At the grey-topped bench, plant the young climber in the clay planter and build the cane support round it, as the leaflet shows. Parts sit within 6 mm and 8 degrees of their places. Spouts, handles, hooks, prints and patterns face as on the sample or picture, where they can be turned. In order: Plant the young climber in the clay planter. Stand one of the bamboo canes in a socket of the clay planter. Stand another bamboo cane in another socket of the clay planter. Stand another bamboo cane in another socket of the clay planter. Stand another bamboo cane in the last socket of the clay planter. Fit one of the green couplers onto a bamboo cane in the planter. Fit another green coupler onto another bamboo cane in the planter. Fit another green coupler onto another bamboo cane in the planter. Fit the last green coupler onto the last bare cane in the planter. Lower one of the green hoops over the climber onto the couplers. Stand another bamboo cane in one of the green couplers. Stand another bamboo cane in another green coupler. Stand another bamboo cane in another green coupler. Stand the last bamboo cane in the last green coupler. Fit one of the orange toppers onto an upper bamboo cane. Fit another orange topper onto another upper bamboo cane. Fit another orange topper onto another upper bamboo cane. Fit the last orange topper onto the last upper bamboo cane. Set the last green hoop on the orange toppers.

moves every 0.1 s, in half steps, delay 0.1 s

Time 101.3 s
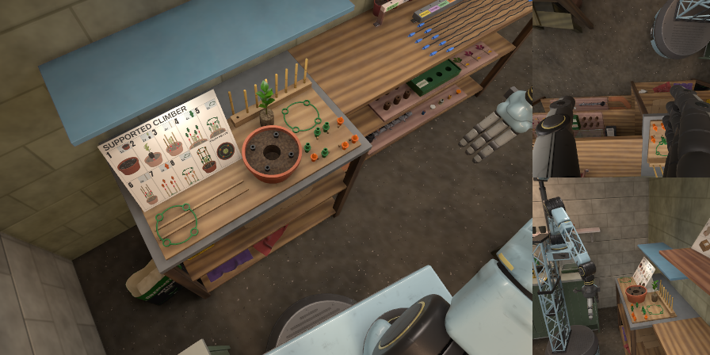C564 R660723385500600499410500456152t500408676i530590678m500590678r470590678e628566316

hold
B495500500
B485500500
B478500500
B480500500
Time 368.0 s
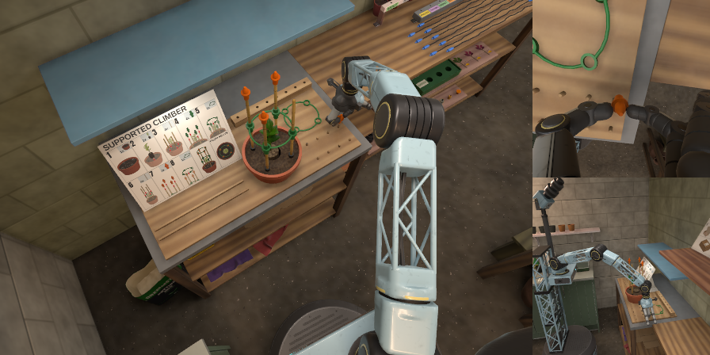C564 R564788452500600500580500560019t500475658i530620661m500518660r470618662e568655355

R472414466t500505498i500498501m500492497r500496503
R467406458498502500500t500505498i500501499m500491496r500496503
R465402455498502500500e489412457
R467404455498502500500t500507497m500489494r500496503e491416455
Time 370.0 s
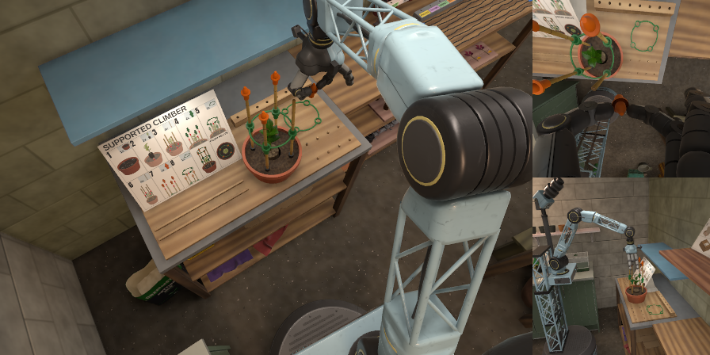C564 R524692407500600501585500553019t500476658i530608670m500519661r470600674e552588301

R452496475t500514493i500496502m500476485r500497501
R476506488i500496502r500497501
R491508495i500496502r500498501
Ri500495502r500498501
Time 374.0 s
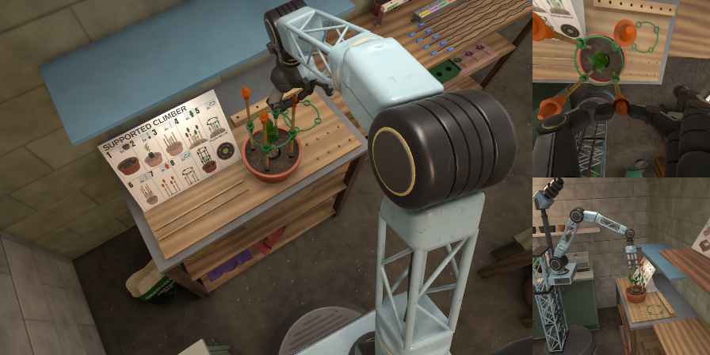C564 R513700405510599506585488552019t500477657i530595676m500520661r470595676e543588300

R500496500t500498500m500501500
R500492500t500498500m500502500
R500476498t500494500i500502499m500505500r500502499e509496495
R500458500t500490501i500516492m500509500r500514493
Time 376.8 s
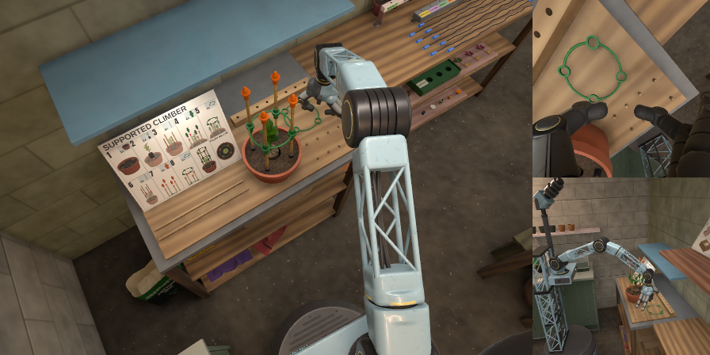C564 R541780453500600499595500467039t500467658i530624657m500530660r470624657e549652354

R509562531502506502500
R507538521
R503516510
hold
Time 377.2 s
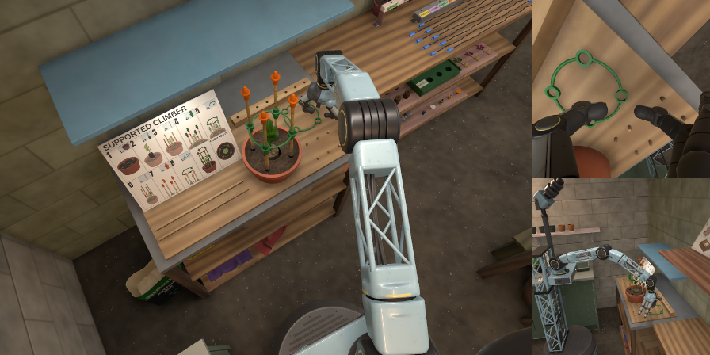C564 R543790458499600499594500465039t500467658i530624657m500530660r470624657e549664358

R500498500
hold
hold
hold
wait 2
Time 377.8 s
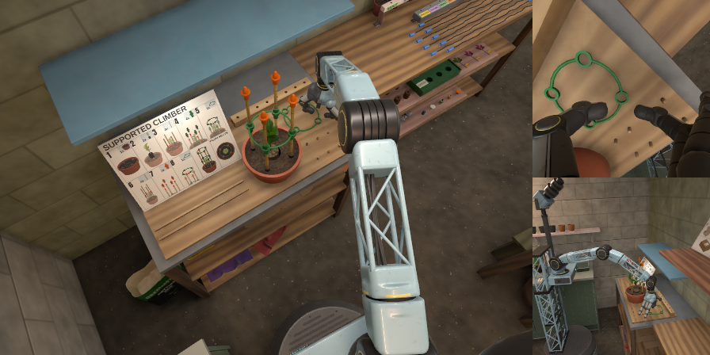C564 R543790458499600500594501465039t500467658i530624657m500530660r470624657e549663358

hold
R500516498500502500500
R501534496502502498500
R501540496e501518504
R499534496500500500500e507520505
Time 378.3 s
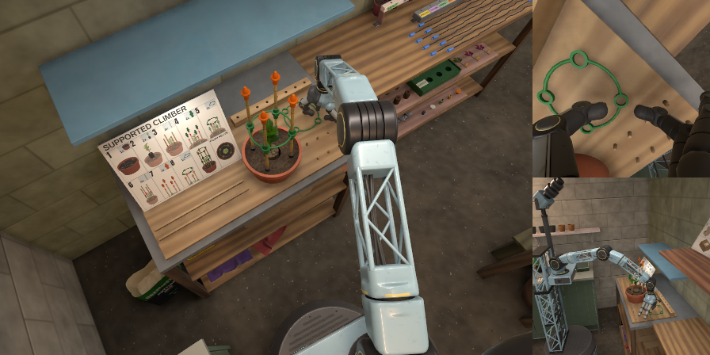C564 R543796457500600500593500464039t500467658i530624657m500530660r470624657e549666358

R500528498
R500524500
R498516500
R500506498
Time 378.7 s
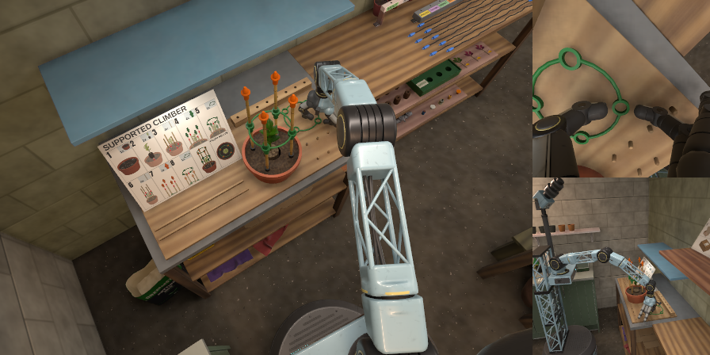C564 R543801457500600500593500464039t500467658i530624657m500530659r470624657e549670359

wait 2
Rt500502500m500499501
Rt500505500m500496501
Rt500505500
Rt500504500m500495500
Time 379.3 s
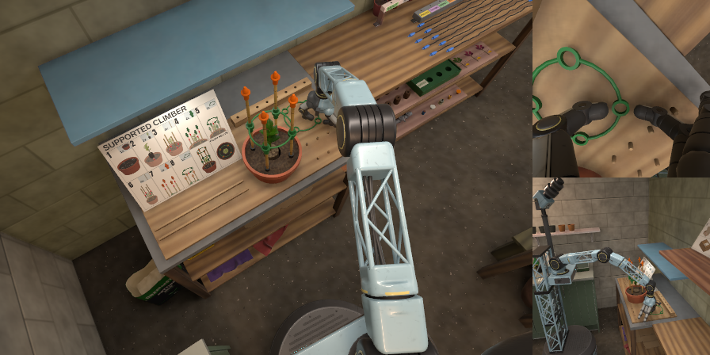C564 R543801457500600500593500464035t500470658i530624657m500528660r470624657e549670359

Rt500503500m500495500
Rt500503500m500495500
Rt500503500m500495500
Rt500503500m500495500
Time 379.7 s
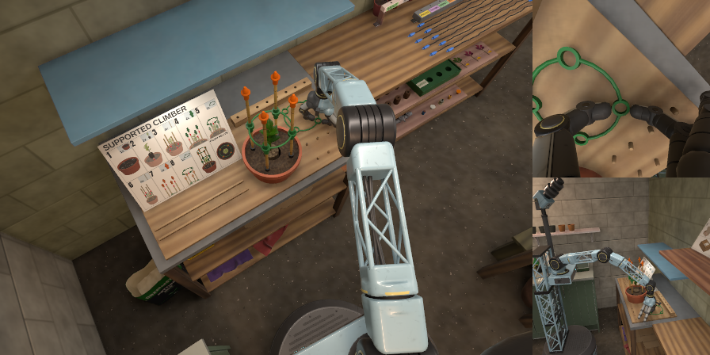C564 R543801457500600500593500464025t500473658i530624657m500522660r470624657e549670359

Rt500504500m500495500
Rt500501498i500499501m500496498
Rt500502498i500496503r500498502
Rt500503498i500495505m500494497r500497503
Ri500495504m500495498r500497503
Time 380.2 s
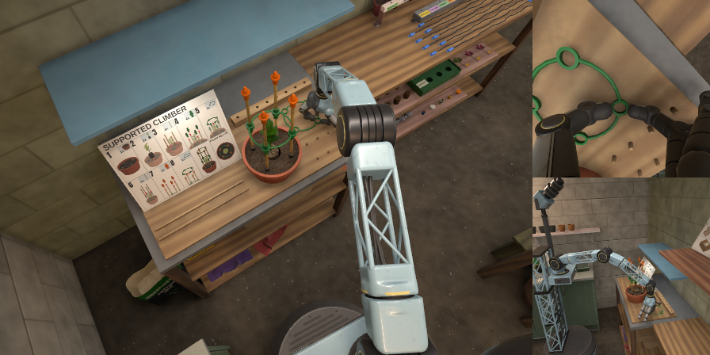C564 R543801457500600500593500464022t500474658i530622659m500520660r470623658e549670359

R500498500i500496503
R500496500
R500494500
R500492500t500504499i500499501r500499500
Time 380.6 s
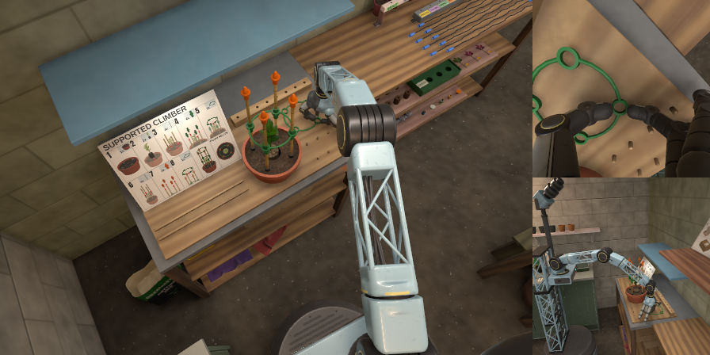C564 R543800457500600500593500464020t500475658i530617663m500519659r470620661e549669359

R500488500i500498502m500494498
R500484500t500505498i500497503m500493498r500499500
R500478500
R500474500t500507497m500491496r500503497
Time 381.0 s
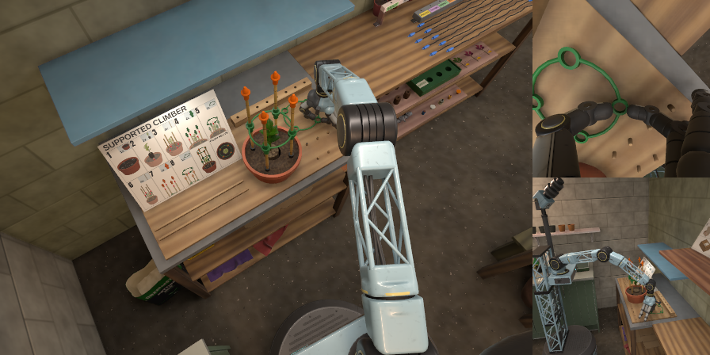C564 R543798457500600500593500464020t500475658i530616664m500519660r470614666e549668359

R500472500i500501499m500490496r500504497
R500474500
R500478500t500508496i500500499m500488494r500504497
R500482500t500509496i500497502m500487494r500502498
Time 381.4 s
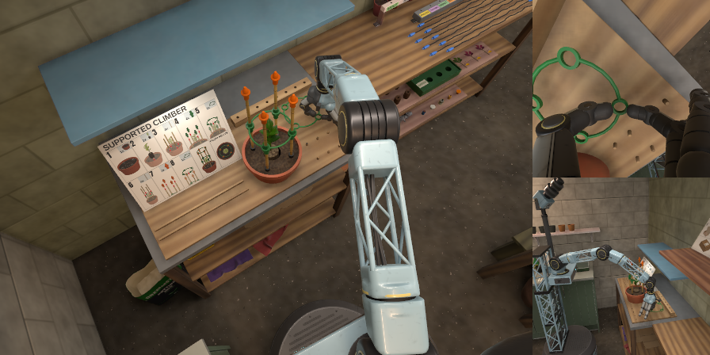C564 R543792457500600500593500464020t500475658i530615665m500518660r470614666e549663358

Ri500495504m500486493r500501499
Rt500510495i500493505r500501499
Ri500496503m500485492r500502498
hold
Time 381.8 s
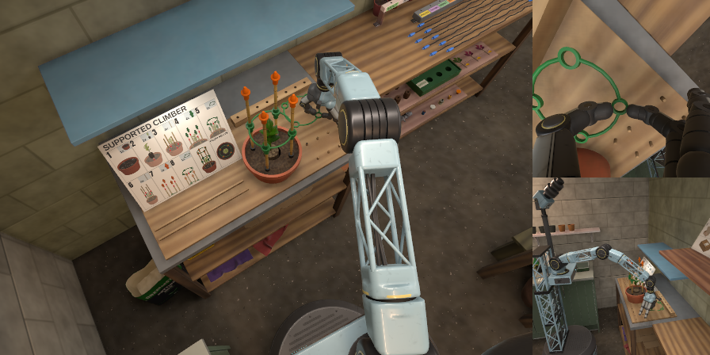C564 R543790457500600500593500464019t500475659i530609669m500518660r470611668e549662357

Rt500512494i500499500m500484491r500503498
hold
Ri500498501m500482491r500503498
Rt500513493i500495503m500481490
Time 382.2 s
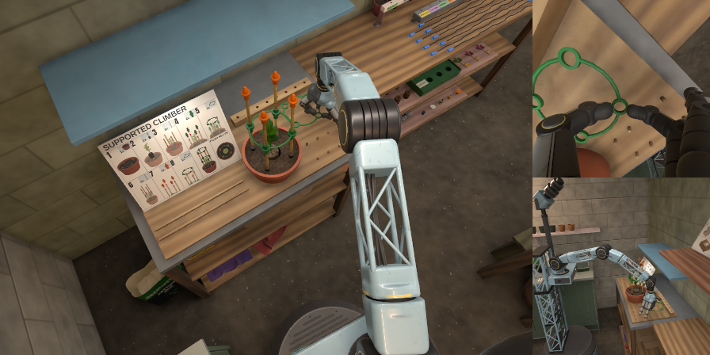C564 R543791457500600500593500464019t500475659i530608670m500518660r470612667e549662357

hold
Rt500514493i500495502m500480489r500499501
hold
R500496500t500515492i500496502m500479488r500498501
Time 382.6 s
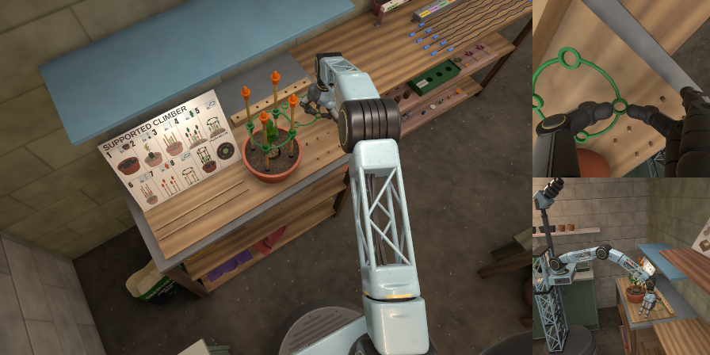C564 R543791457500600500593500464019t500476659i530602673m500518661r470612668e549662357

R500476498i500497502m500478487r500498501
R501454494t500515491i500496502r500497502
R504426485500498500500t500516491m500477486r500495503
R505408479i500497501r500495503
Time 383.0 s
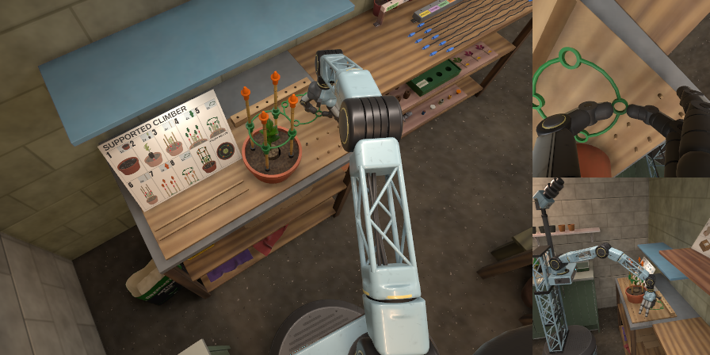C564 R543784456500600500593500464019t500476659i530598675m500518660r470609670e549654355

R508396474500498500500
R510396472r500496502e513418464
R510396470498498500500e514422461
R510396470i500499501r500496502e512426462
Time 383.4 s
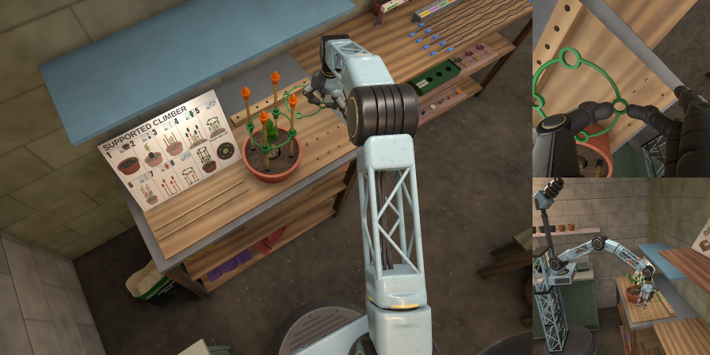C564 R544765451500600501594500465019t500476659i530595676m500518660r470604672e551640349

R508394471498498500500r500496502
R508396471498498500500
R508396471498498500500r500497501
R506396471496498501500
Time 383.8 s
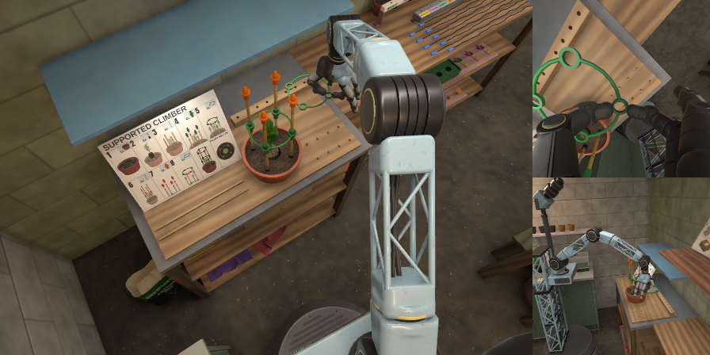C564 R547742445500600501594501467019t500476659i530595676m500518660r470599675e552624340

R505396469r500497501
R503396469
R501396467e507450452
R497398464e507452452
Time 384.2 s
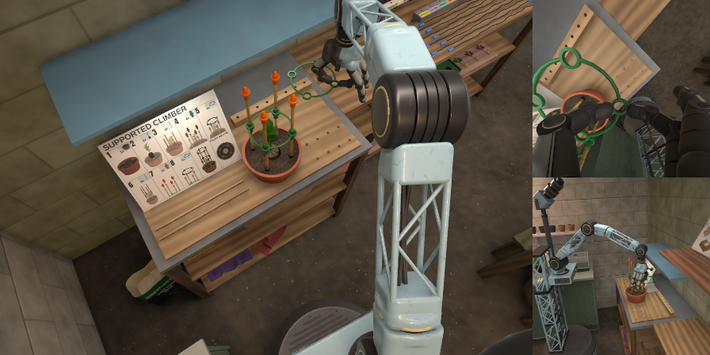C564 R548720438499600500595501467019t500476659i530595676m500518660r470596676e553611330

R490400463498502500500
R484402460
R471408454
R458418448500498502500
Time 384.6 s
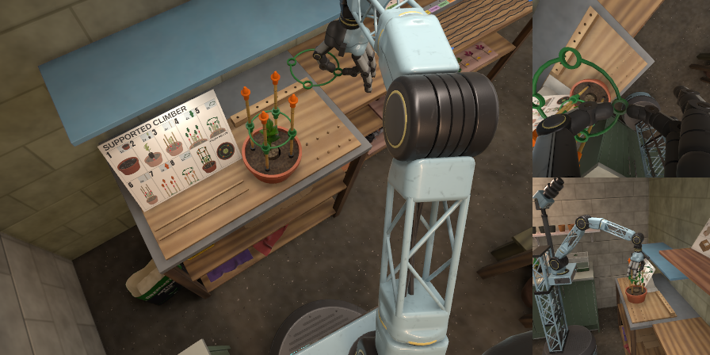C564 R545696429499600499594501466019t500476659i530595676m500518660r470596676e552598315

R441436442500496502500
R428456440500492500500
R416480440500490500500
R414498440500490502500
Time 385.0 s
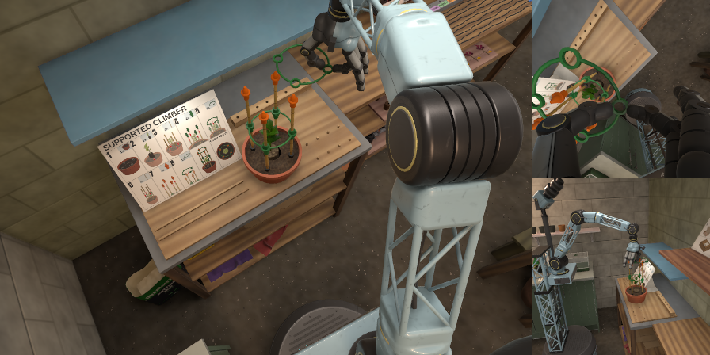C564 R532684417499600501595502470019t500476659i530595676m500518660r470596676e548589303

R423508445498490502500
R434514455498492500500e490488477
R455518472500496500500
R478518487
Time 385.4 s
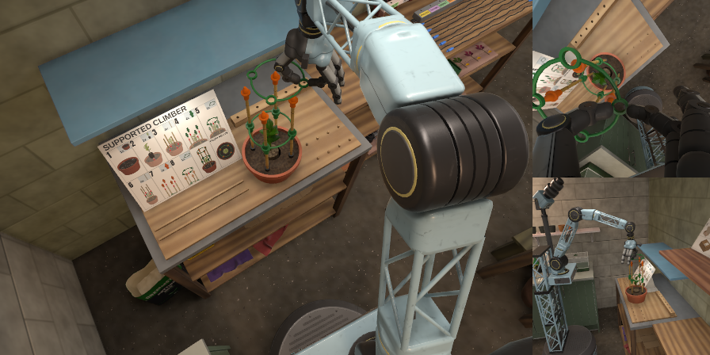C564 R516686406498600500597502476019t500476659i530595676m500518660r470596676e545586297

R493510495
hold
hold
hold
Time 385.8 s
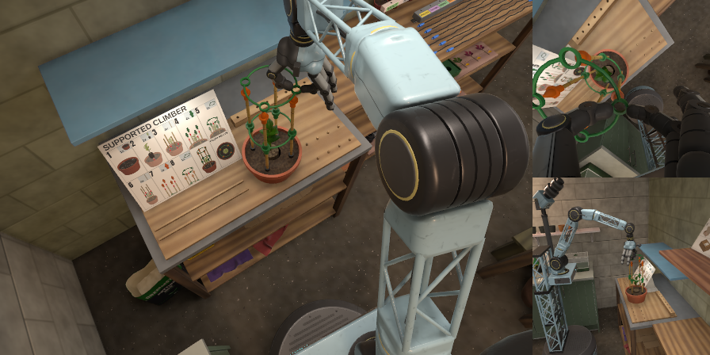C564 R514687405498600501597502476019t500476659i530595676m500518660r470596676e544586297

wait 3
R500502500
R498506498
R496510499500500502500
R496510499
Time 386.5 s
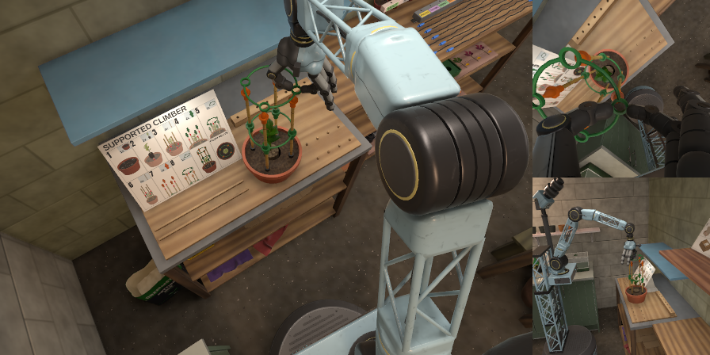C564 R514688405498600501597502476019t500476659i530595676m500518660r470596676e544586297

R498508498500500502500
R498508498
R498510498500500502500
R498512498
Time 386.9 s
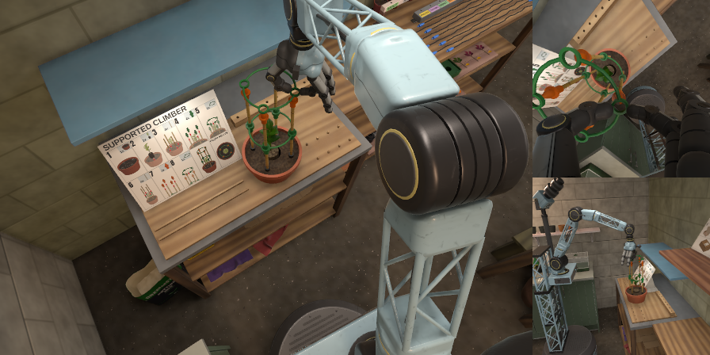C564 R513690405496600501597504476019t500476659i530595676m500518660r470596676e544586297

R498510498500502502500
R498510500
R500510500
R500510500
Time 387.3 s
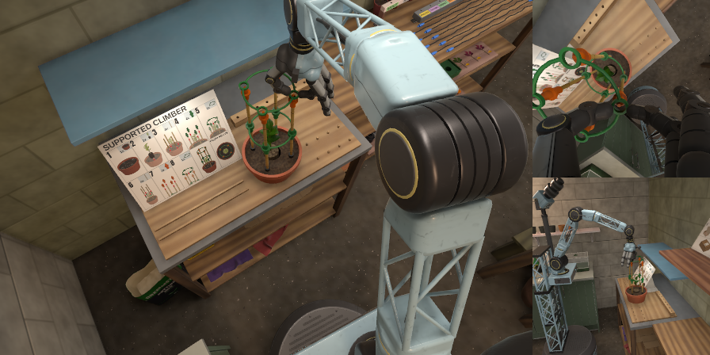C564 R513693404495600501597505476019t500476659i530595676m500518660r470596676e544587298

R500510500
R500510500
R502510500
R502510502500498500500
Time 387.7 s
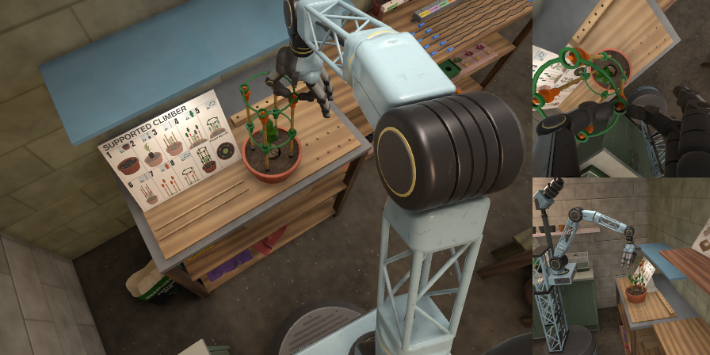C564 R513695405495600501597505476019t500476659i530595676m500518660r470596676e544587298

R502510502
R502512502
R502512500
R500500500
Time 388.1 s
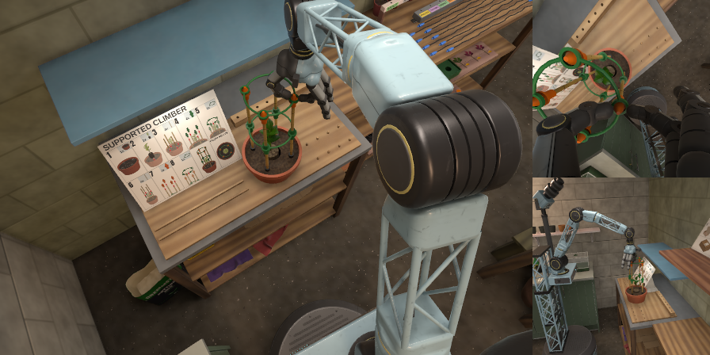C564 R513697405495600501597505476019t500476659i530595676m500519660r470596676e544587299

R500500500
R500500500
hold
hold
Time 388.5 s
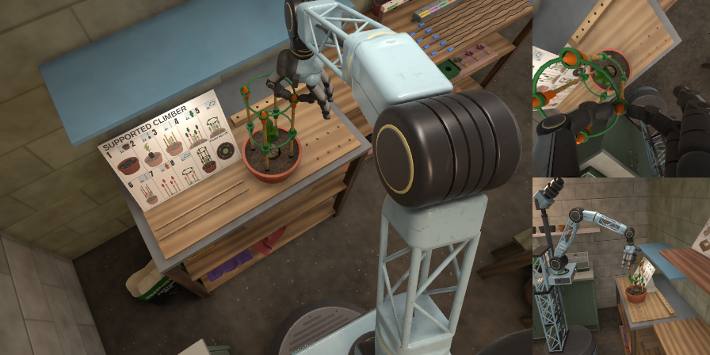C564 R513697405495600501597505476019t500476659i530595676m500518660r470596676e544588299

hold
hold
R500502500
R500504500
R502508500
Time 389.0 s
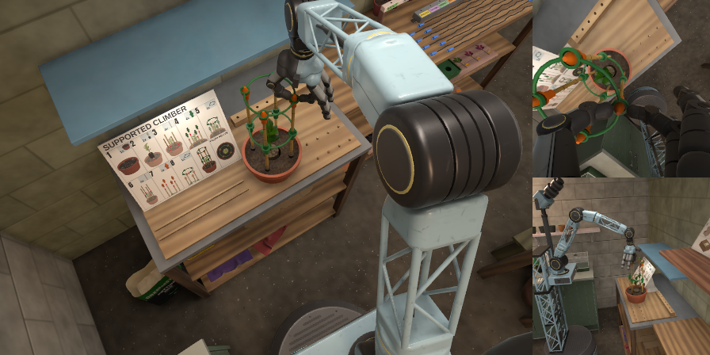C564 R513697405495600501597505476019t500476659i530595676m500518660r470596676e544587299

R502510500
R500500500t500516490m500477487r500499501
hold
hold
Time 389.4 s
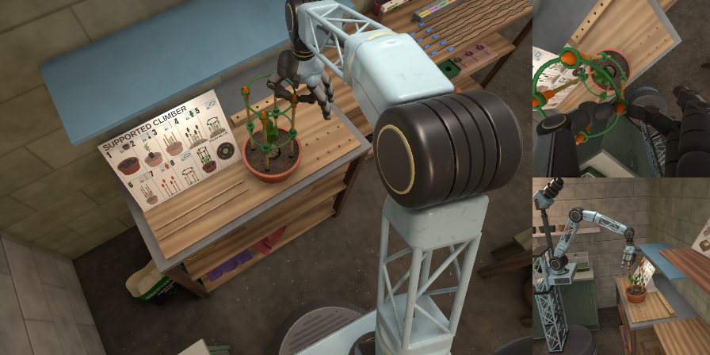C564 R513697405495600501597505476019t500476659i530595676m500518660r470595676e544588299

hold
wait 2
R500498500t500513493m500482491
Rt500504498m500494498
R500496500t500499500m500500501
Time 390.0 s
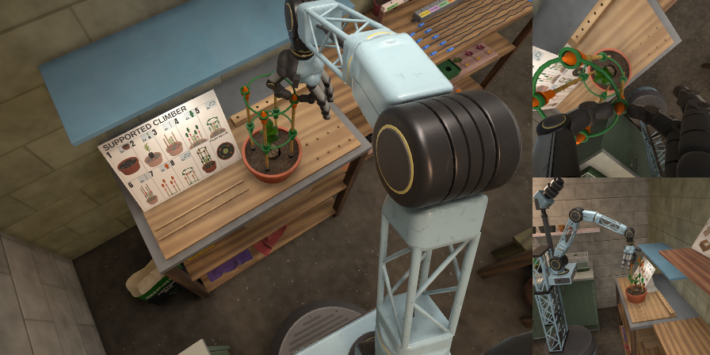C564 R513697405495600501597505476019t500476659i530595676m500518661r470595677e544587299

R500494500m500501500
R500482500t500498500
R500466500i500504498m500503499r500504498
R502452498t500496499i500516491m500506499r500516491
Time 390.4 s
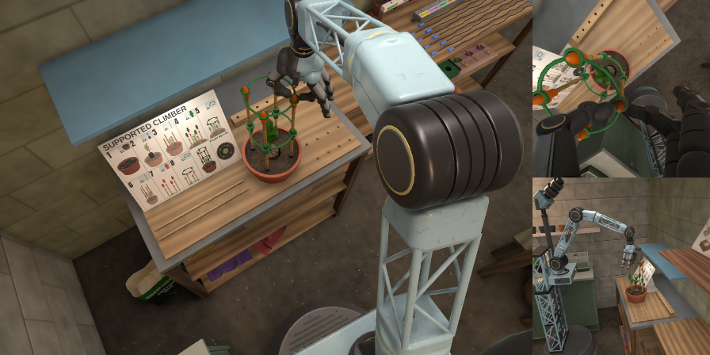C564 R513693405495600501597505476022t500474659i530595676m500520661r470595676e544587298

R502444498t500494499i500520488m500509499r500521487
R505434495t500491499i500516490m500510500r500520487
R507426491t500490502i500513491m500511501r500514489
R508422487t500489507i500510492m500511506r500509493
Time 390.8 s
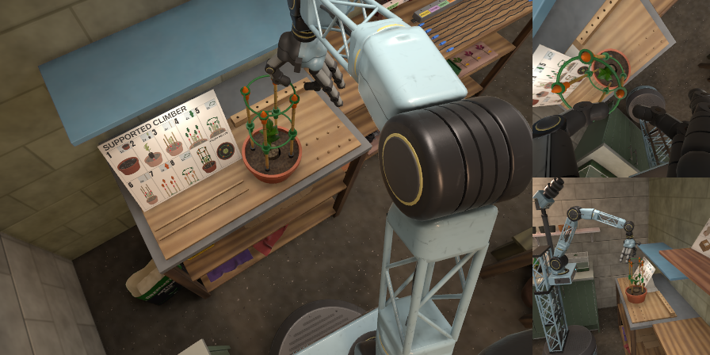C564 R514681404495600501597505476038t500468658i530614665m500529660r470618663e545585295

R506428489t500491509i500508494m500510509
R505444493t500495506i500505496r500505496
R503462495t500499502
R504482497t500500501
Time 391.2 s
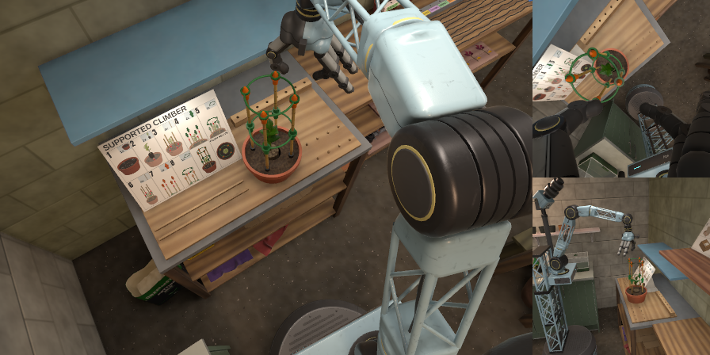C564 R515667402495600501597505477060t500458667i530625657m500541669r470624658e546582289

hold
Rt500500499
Rt500500499
hold
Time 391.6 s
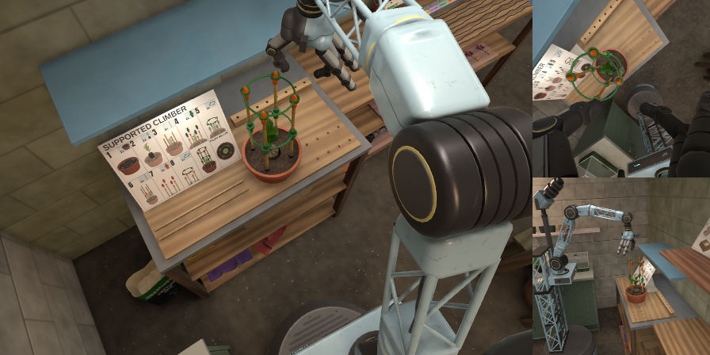C564 R515666402495600501597505477060t500458667i530625657m500541669r470625657e546582289

hold
hold
hold
hold
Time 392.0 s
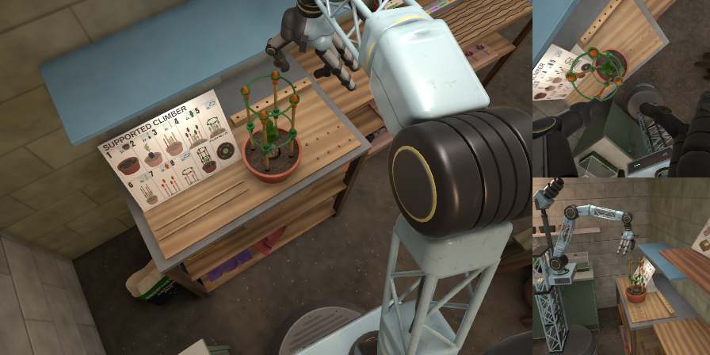C564 R515666402495600501597505477060t500458667i530625657m500541669r470625657e546582289

hold
hold
hold
hold
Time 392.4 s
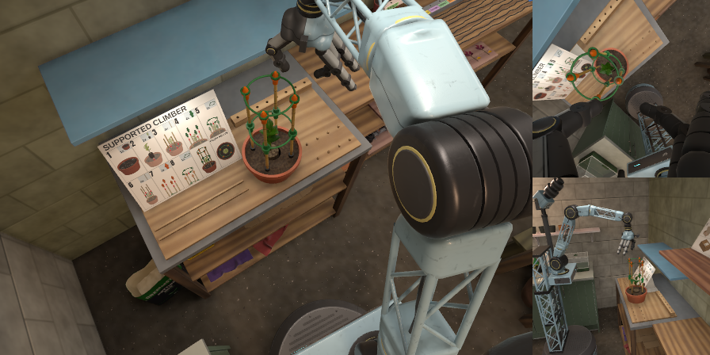C564 R515666402495600501597505477060t500458667i530625657m500541669r470625657e546582289

done
